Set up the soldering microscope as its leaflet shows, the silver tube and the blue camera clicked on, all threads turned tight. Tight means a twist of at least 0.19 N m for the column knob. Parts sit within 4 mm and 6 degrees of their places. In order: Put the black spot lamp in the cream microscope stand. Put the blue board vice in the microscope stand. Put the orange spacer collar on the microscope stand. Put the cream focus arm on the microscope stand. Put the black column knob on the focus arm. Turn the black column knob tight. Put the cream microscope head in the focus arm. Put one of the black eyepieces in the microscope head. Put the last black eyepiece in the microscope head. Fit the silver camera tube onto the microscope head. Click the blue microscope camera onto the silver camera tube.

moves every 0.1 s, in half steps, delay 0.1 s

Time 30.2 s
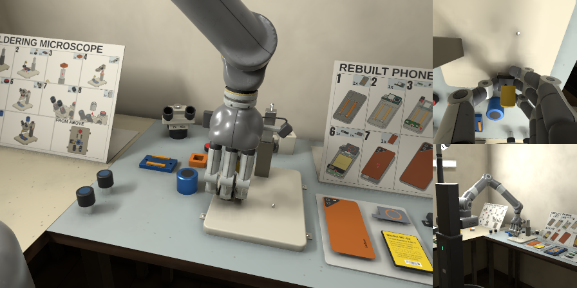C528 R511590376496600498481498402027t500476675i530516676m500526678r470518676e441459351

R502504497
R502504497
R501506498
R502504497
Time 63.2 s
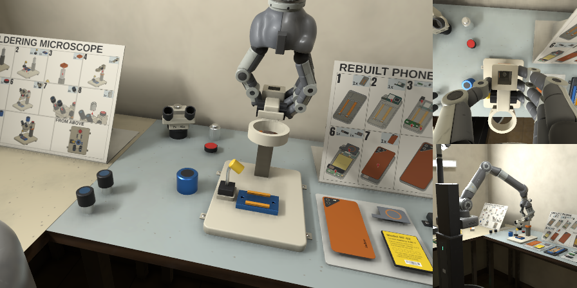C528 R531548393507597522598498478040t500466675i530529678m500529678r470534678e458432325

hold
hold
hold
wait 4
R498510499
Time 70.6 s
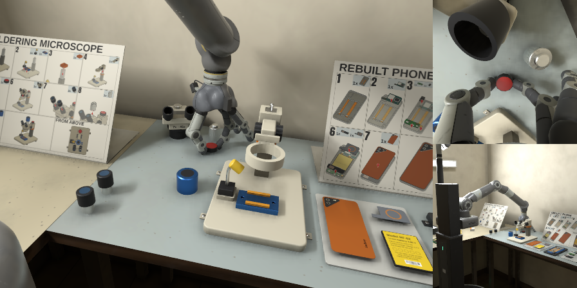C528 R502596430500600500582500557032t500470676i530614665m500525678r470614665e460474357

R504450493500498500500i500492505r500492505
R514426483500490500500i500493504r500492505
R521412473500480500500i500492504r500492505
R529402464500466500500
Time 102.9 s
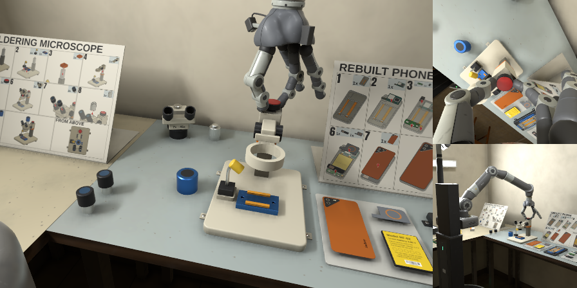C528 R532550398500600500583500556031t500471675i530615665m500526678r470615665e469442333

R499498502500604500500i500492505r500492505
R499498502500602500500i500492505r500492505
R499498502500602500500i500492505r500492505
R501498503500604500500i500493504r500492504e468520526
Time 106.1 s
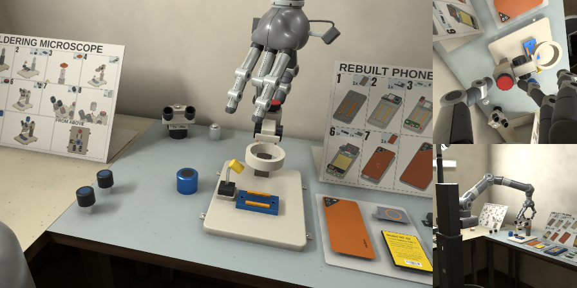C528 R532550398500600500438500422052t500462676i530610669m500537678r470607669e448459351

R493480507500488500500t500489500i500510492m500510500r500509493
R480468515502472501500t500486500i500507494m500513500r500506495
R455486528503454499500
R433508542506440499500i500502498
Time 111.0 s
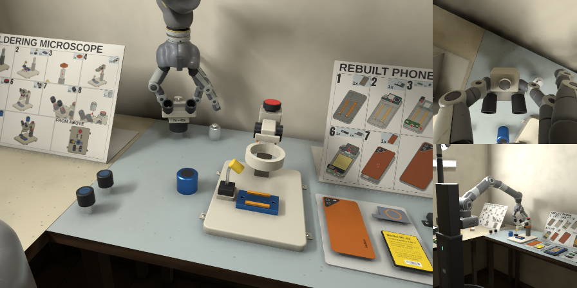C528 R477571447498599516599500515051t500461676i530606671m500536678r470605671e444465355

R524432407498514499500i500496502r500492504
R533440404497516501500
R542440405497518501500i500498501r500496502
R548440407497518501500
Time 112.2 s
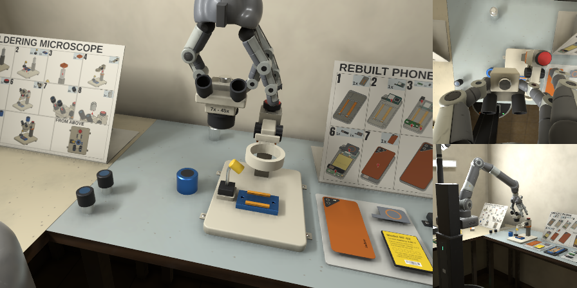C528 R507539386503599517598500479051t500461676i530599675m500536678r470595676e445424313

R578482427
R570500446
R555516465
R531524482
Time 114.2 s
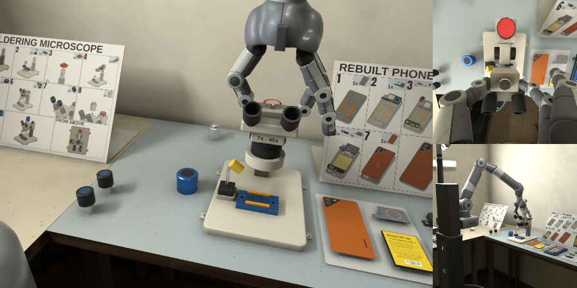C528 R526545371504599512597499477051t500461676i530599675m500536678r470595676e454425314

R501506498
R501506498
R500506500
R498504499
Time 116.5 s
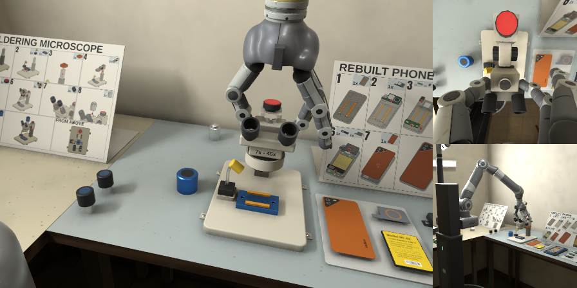C528 R526552371504599512597499477057t500458676i530599675m500539679r470595676e455427318

Rt500490500i500517489m500510500r500517491
Rt500493500i500519487r500519489
Ri500516489m500503500r500515490
R498498499t500504500i500511491m500496500r500513489
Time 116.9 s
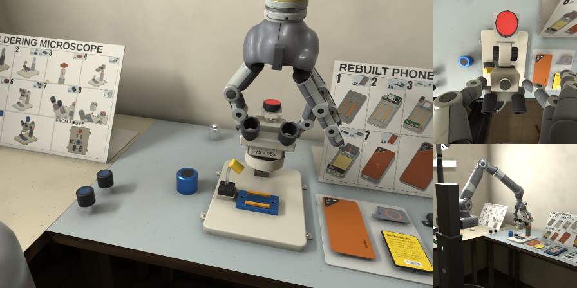C528 R526552371504599512597499477075t500450676i530616664m500548678r470613667e455427318

R493478500t500507500i500505496m500490499r500509493
R484456502t500502500i500503497m500498500r500506494
R459448504t500508499i500499500m500488498r500503497
R429452505t500501500i500501499m500501500r500503497
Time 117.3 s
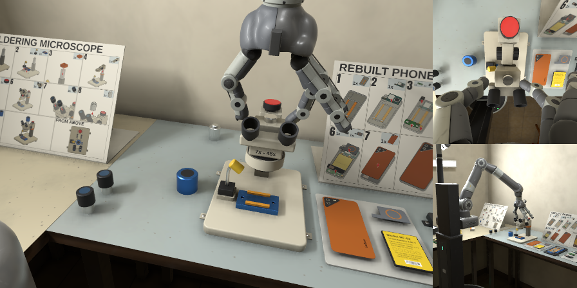C528 R524546371504599512597499477065t500454676i530623658m500543678r470623659e453425315

R405468506t500499500
R392484502r500501499
R388502502493498503500t500498500
R387514499489498505500
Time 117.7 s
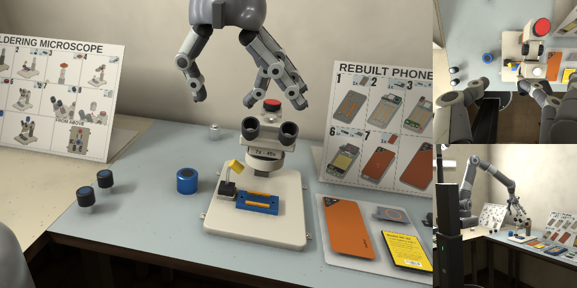C528 R505540372505599512597498477064t500455676i530625657m500542678r470625657e445419302

R390530498486500507500
R395542494483502508500
R404556493481504507500
R409566492481506507500
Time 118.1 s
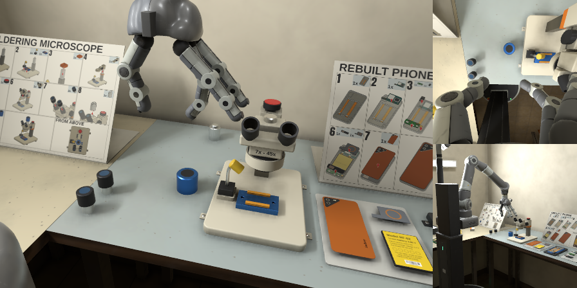C528 R478547371500600500597500476065t500454676i530625657m500543678r470624657e439419301

R413572490483506508500
R415572491483506508500
R415568493484506506500
R415562498485506504500
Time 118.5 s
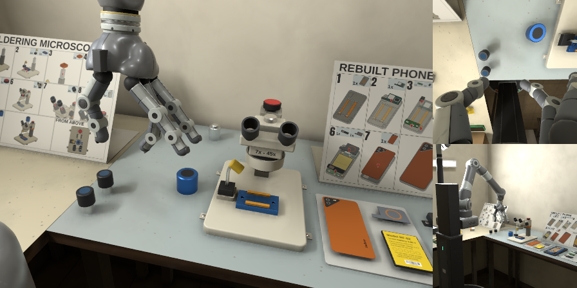C528 R459563368495599486596500471065t500454676i530625657m500543678r470624657e431425313

R425552497488506504500
R439544497492504504500
R463536497496502502500
R483528496
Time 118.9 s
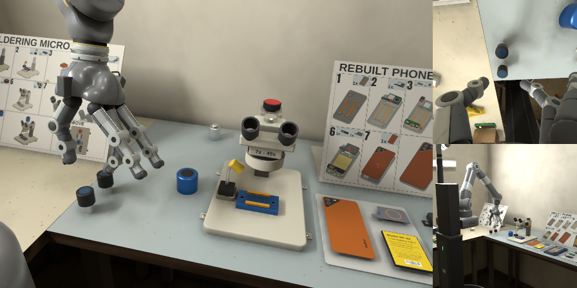C528 R444573368493597478595500468065t500454676i530624657m500543678r470624657e423432323

R492516497
hold
hold
hold
R501516496t500503500m500497500
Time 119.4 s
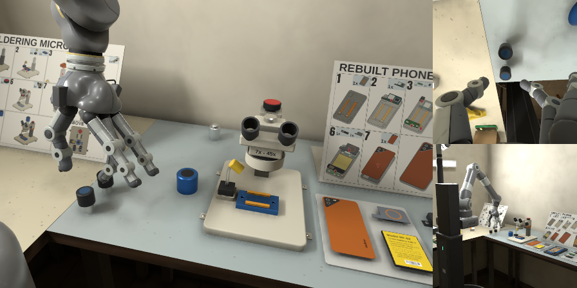C528 R442577367493597478595500468065t500454676i530624657m500543678r470624657e422434325

R502532489499500502500t500505500m500495500
R503540488
R501538488t500505500m500495500
R498532492500498500500t500505500m500495500
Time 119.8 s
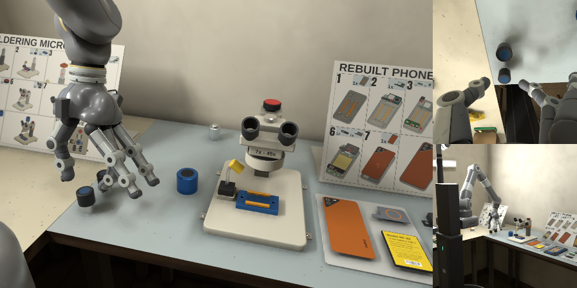C528 R442582366492597477595500467060t500457676i530624657m500540678r470624657e422436329

R499526494t500505500
R499516497t500505500m500495500
R499508497t500505500m500496500
Rt500505500m500496500
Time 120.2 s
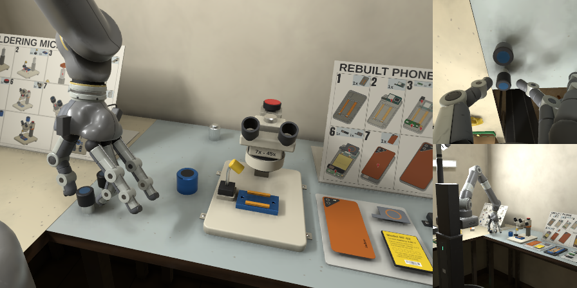C528 R442589364492597477595500468048t500463676i530624657m500534678r470624657e422440332

Rt500505500m500496500
Rt500505500m500496500
R500500500t500505500m500496500
Rt500505500m500496500
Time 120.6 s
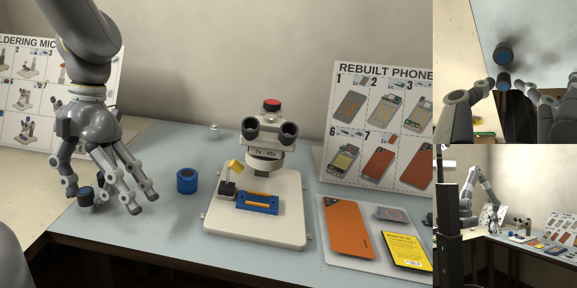C528 R442590364492597477595500468038t500468676i530624657m500529678r470624657e422440332

Rt500505500m500496500
Rt500505500m500496500
Rt500500501m500496500
Rt500503499i500499501m500496499r500499501
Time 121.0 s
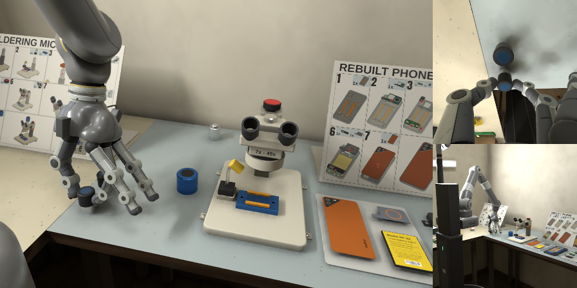C528 R442590364492597477595500468029t500473676i530624657m500525678r470624657e422440332

Rt500508497i500494505m500488496r500495504
Rt500513495i500493506m500482493r500493506
Rt500513495i500492506m500481493r500492506
R500496500t500513496i500492506m500480493r500492506
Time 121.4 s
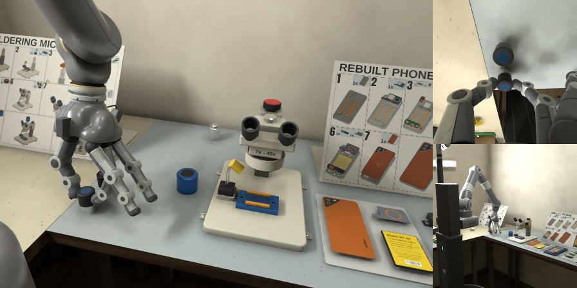C528 R442590364492597477595500468027t500474676i530620661m500524677r470621660e422440332

R509474501i500492506r500492506
R523454498i500492505r500492505
R551450481i500492505r500492505
R578452466i500492505r500492505
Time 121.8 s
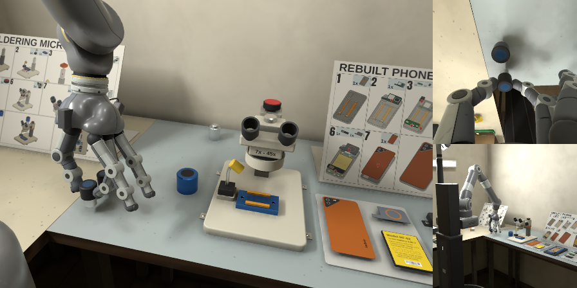C528 R444584364492597477595500468026t500474675i530611668m500524677r470611667e423437329

R586446454i500492505r500492505
R587436453500500500500i500492505r500492504
R591432458500502500500i500493503r500491504
R597436467499504497500
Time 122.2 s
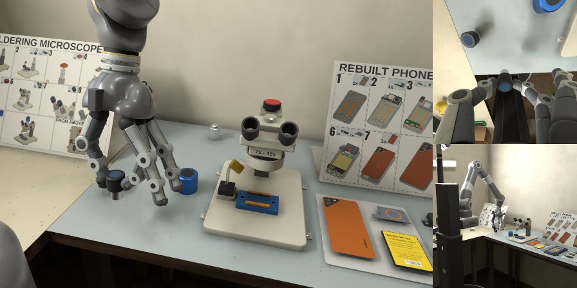C528 R462572355492597478595501468026t500475675i530601674m500524677r470601673e432428319

R604444474508506496500
R609450482518510495500i500498501r500498501
R612452484526512493500
R613454487533512494500
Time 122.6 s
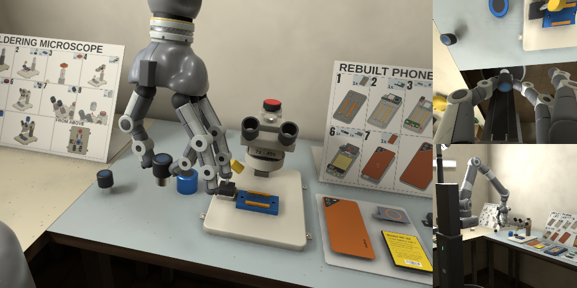C528 R484559349493599486593502463026t500475675i530596675m500524677r470595676e442421308

R610452487538514494500
R609450489541514494500
R603442490538510494500
R595438492535508495500
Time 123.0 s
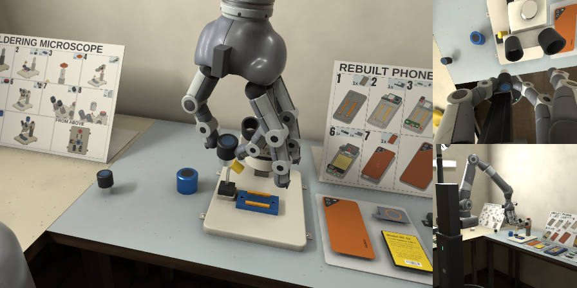C528 R509549347497599515589510456026t500475675i530595676m500524677r470594676e450416293

R579442498529506496500
R563454504522502496500
R540482512512500496500
R519506518506500499500
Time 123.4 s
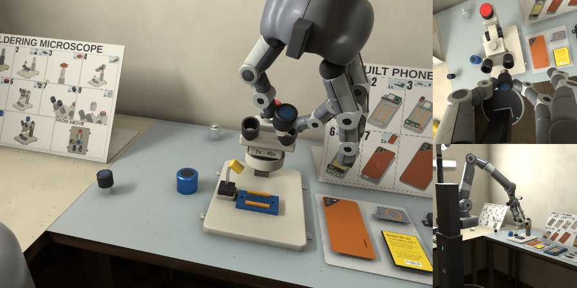C528 R527536347500593536588517455026t500475675i530595676m500524677r470594676e454415286

R507510514
R502504504
hold
hold
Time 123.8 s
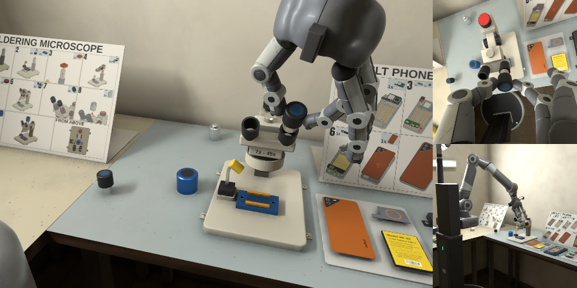C528 R530537349501592538588518456026t500475675i530595676m500524677r470594676e456416290

hold
R499500502
R497502501501502498500
R496504502
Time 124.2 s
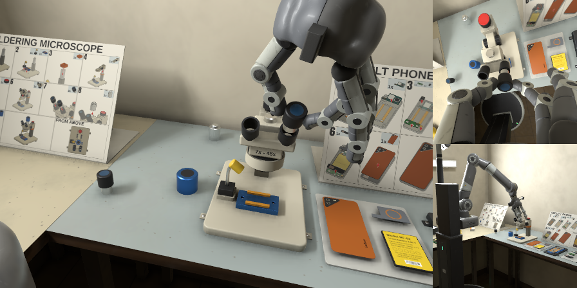C528 R530537349501592539588518456026t500475675i530595676m500524677r470594676e456416290

hold
R501504503498500499500
R502506504
R501508506
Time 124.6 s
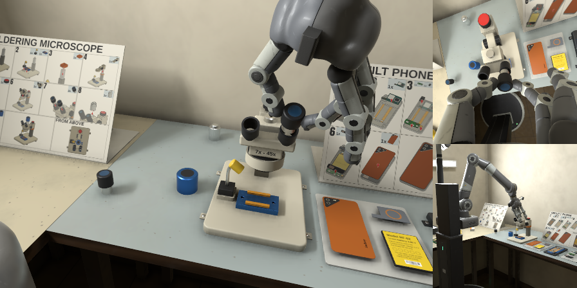C528 R530538350502592539588517455026t500475675i530595676m500524677r470594676e455416290

R501508506
R502508508
R502508508
R501510506
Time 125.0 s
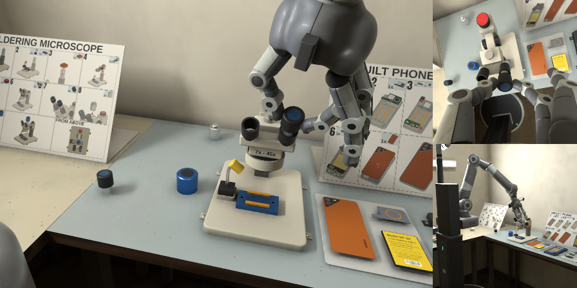C528 R530540351502592538588517455026t500475675i530595676m500524677r470594676e456417293

R501508506
R500508507
R501508506
R499506504e498504513
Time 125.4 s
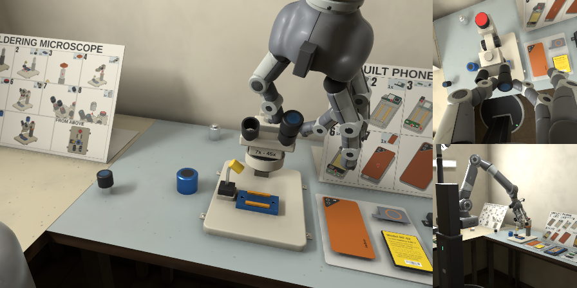C528 R530542353502592538588517455026t500475675i530595676m500524677r470594676e457418295

hold
hold
R500498500t500510497m500484495
Rt500504499m500494498
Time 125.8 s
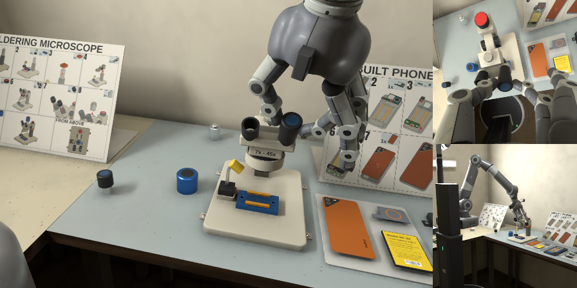C528 R530543353502592538588516455026t500475675i530595676m500524677r470594676e457418297

R498496499t500499500m500501500
Rt500498500m500502500
Rt500497500m500502500
Rt500496500m500503500
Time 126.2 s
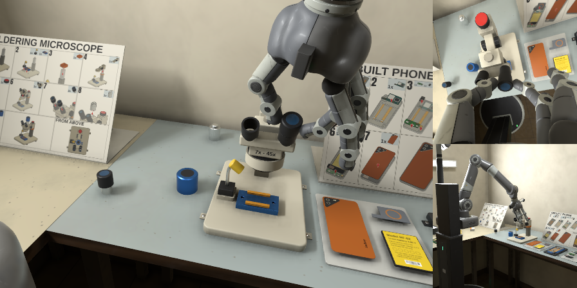C528 R530542353502592538588517455030t500473676i530595676m500526678r470594676e457418296

Rt500490500i500514493m500509500r500513493
Ri500517491r500517491
Ri500520487r500521488
Ri500514490r500514491
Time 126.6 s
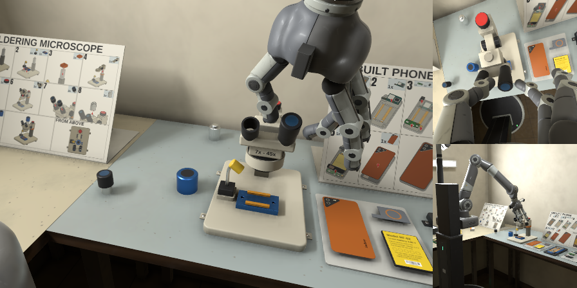C528 R530542353502592538588517455044t500466676i530605671m500533678r470604671e457418296

R498498496t500496500i500513490m500503500r500512491
R487486484i500509493m500503500r500509493
R471482471
R445502470499502502500
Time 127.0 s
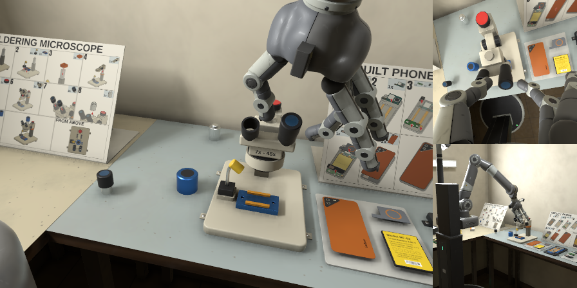C528 R529541352502592538588517455053t500461676i530622659m500537678r470622660e456417293

R420526482496502502500i500501499
R402536499491502503500
R396536512484500506500
R397534527479500505500
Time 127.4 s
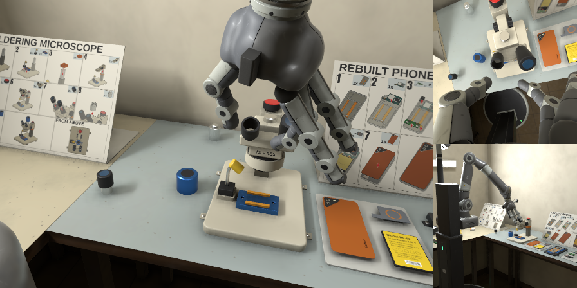C528 R513545348501593535587516453055t500460676i530624657m500538678r470624657e451414282

R399536543477502506500
R402540549476502508500
R407542553474502509500
R410544555473502508500
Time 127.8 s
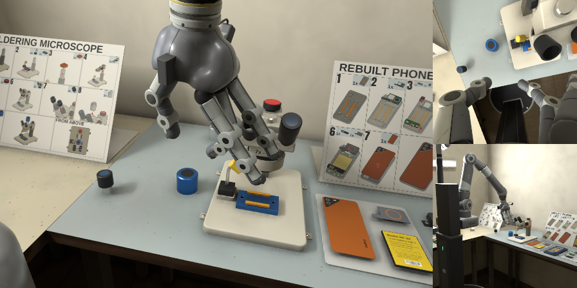C528 R490553355498598519586512450055t500460676i530624657m500538678r470624657e447415289

R410546558474502507500
R409548559476502508500
R412546559476502508500
R415542558478500507500
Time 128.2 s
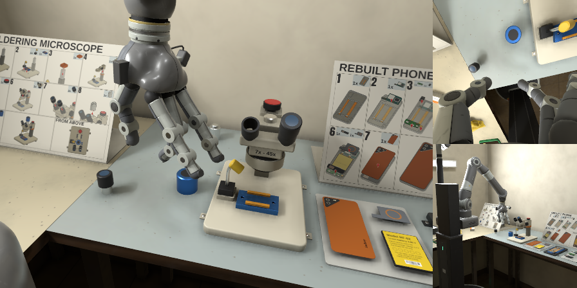C528 R470564368492600499584506446055t500460676i530624657m500538678r470624657e438423312

R419538556482500505500
R430532547487500505500
R447528536492500504500
R469526520496500502500
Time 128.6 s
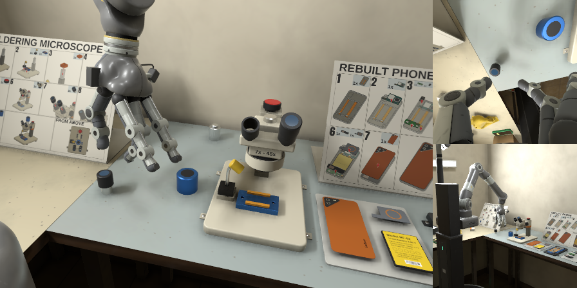C528 R452572379489598483584500445055t500460676i530624657m500538678r470624657e429435328

R485524504
R494514501501500503500
hold
hold
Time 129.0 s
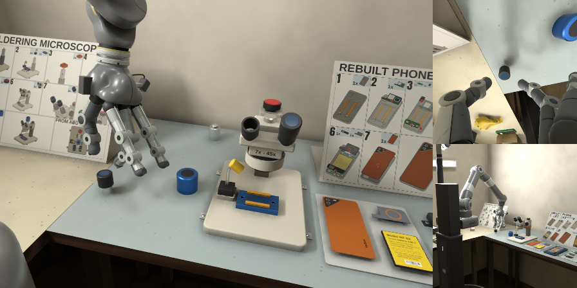C528 R447577382488597481584500445055t500460676i530624657m500538678r470624657e427439333

R501498498
hold
hold
R499516494t500505500m500495500
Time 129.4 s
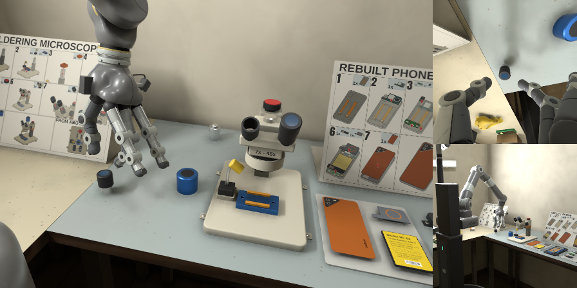C528 R447577382487597481584501445055t500460676i530624657m500538678r470624657e427439333

R497532491501500498500
R495540489t500505500m500495500
R495540489t500505500m500495500
R496534492t500505500m500495500
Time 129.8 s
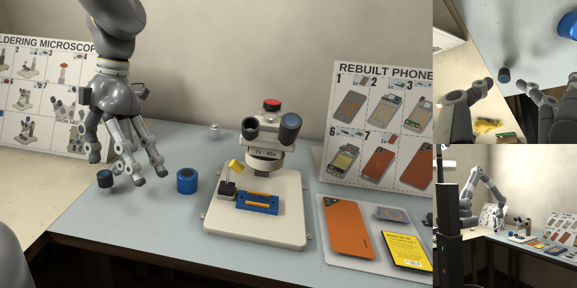C528 R447583380488597481584500445046t500464676i530624657m500534678r470624657e427441335

R496524495t500505500m500495500
R498516496t500505500m500495500
R499508497t500505500m500495500
R500504500t500505500m500495500
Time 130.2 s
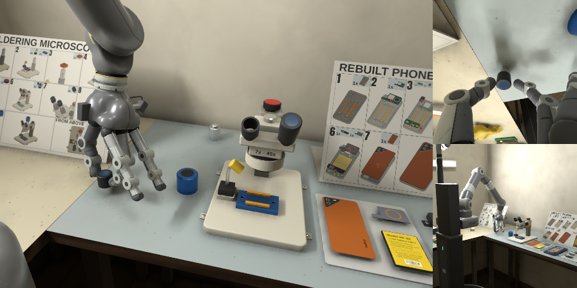C528 R446589379488597481584500445035t500470676i530624657m500528678r470624657e426444338

Rt500505500m500495500
R500500500t500501500m500499500
Rt500504499i500498502m500492498r500499501
Rt500509497i500493506m500485495r500495504
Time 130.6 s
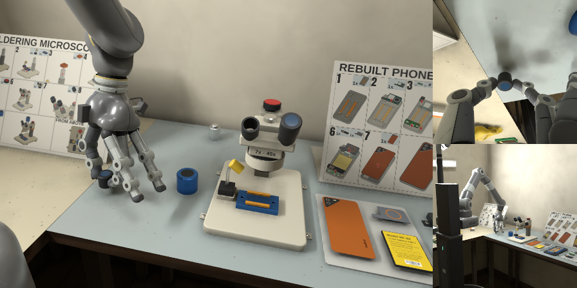C528 R446589379488598482584500445029t500473676i530624657m500525678r470624657e426444338

Rt500513495m500479492r500491507
Rt500513495i500492506m500481492r500492506
Rt500514495i500492506m500480492r500492506
R500494500i500492506r500492505
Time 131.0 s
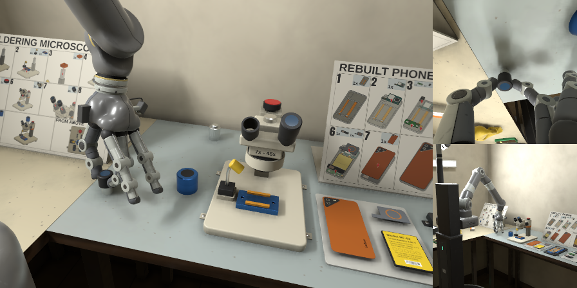C528 R446590379488598482584500445026t500474675i530617663m500523678r470617664e426444338

R508474498i500492505m500480493r500492505
R521452495503500499500i500492505r500492505
R548446479508502498500i500492505r500492505
R574448465514506497500i500492505r500492505
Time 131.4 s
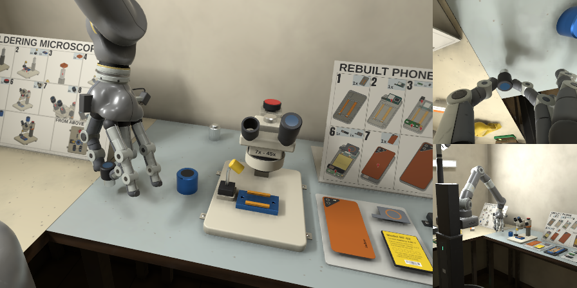C528 R449583378488598484584501445026t500474675i530606671m500523678r470606670e427440334

R588442458519512496500r500492504
R591434458524518497500
R588428458524522497500r500496502
R589426461524524497500r500497501
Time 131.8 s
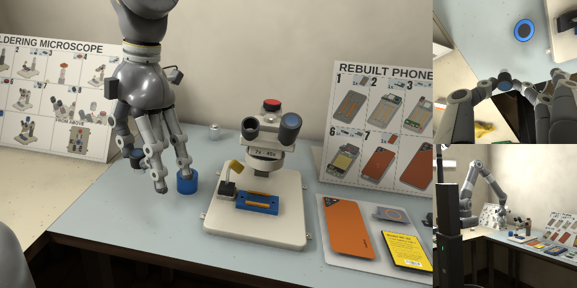C528 R466571370489599498579507439026t500474675i530600675m500523678r470598675e437427319

R589426464526524498500
R589428464526522501500
R591430462526520501500
R591432462526518501500
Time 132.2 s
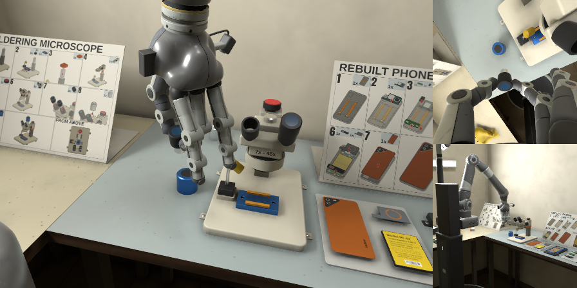C528 R488553361492597523565522428026t500474675i530600675m500523678r470595676e446417296

R587434460524510500500
R584436458523504498500
R575448464518502498500
R561466474511500498500
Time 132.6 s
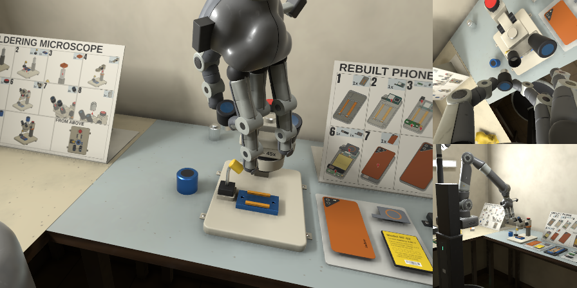C528 R508538353494591541560536429026t500474675i530600675m500523678r470595676e450414278

R539492495506500499500
R520512509503500499500
R508514510
hold
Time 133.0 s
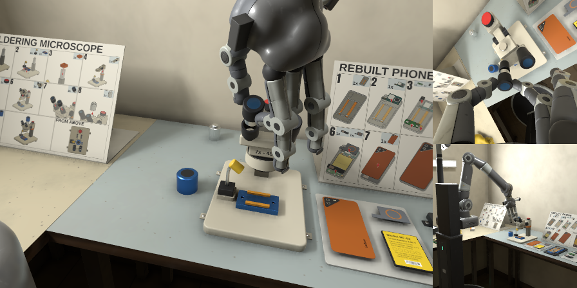C528 R515537352495589545561539431026t500474675i530600675m500523678r470595676e452414280

hold
hold
hold
hold
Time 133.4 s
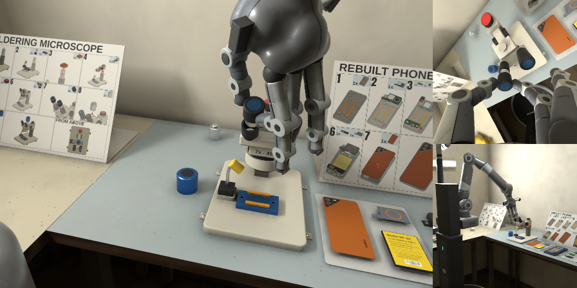C528 R515537352495589545561539431026t500474675i530600675m500523678r470595676e452414282

R497502501498502499500
R495502504496502499500
R497504505
R501504503
